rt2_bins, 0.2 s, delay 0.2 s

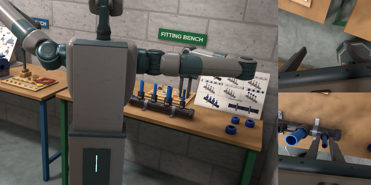R 314 -470 136, 0 0 -100, -42 -91 0, 32. L 569 447 179, 0 0 -100, 0 -100 0, 128. Base. Camera -1213 -61 717, 93 -9 -35, -6 -99 8

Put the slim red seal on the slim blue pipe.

0 128 128 133 128 128 128 191 128 128 128 128 128 128 0 128 128 128
